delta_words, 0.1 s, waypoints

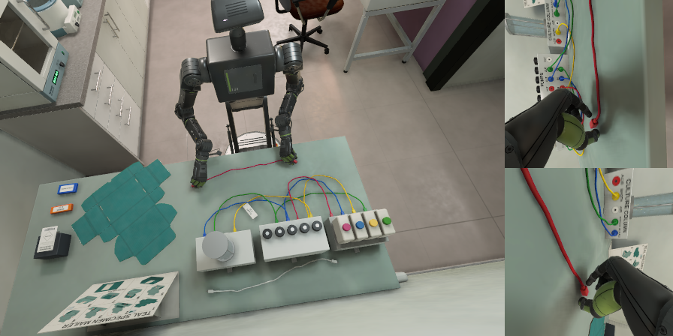R -391 1158 455, -64 72 -26, 37 0 -93, 14, tips 15 27 125, 15 67 125, 6 43 74, -10 41 66, -22 39 60. L 140 1159 576, 61 71 -34, 50 -1 87, 14, tips 15 -26 125, 15 -68 126, 6 -43 74, -10 -40 66, -21 -39 60. Base. Camera 1175, -7 91 42, 100 7 0

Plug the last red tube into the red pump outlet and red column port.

R down 5 tipaway 0 open 1t500500500i500500500m500500500r500500500l501500499 L down 5 ccw 1 open 1t500501499i500500500m500500500r500499499l500500500 B499500500
